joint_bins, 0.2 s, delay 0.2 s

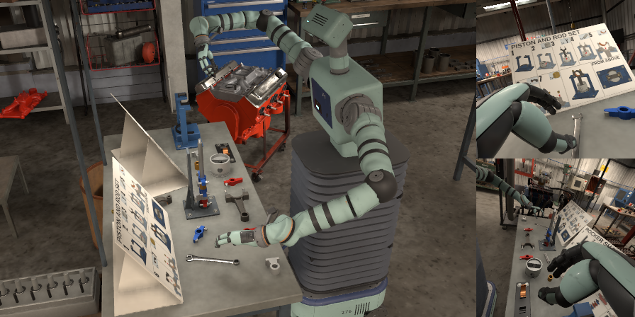R joints 118 94 -107 84 -54 97 111, 454 -337 338, -39 27 -88, 57 82 0, 25, tips 13 20 105, 20 58 105, 6 58 106. L joints 26 82 -40 88 -5 11 117, 559 417 85, 37 -54 -75, -93 -16 -34, 44, tips 13 -11 105, 19 -68 106, 6 -68 106. Torso joints 217. Base. Camera 755 1500 1074, -18 -83 -53, -97 22 -2

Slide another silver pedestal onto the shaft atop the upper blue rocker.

128 128 128 128 128 128 128 81 128 128 128 128 128 128 128 128 128 127 144 112 118 112 167 126 141 128 128 128 128 128 128 128 128 128 128 128 128 128
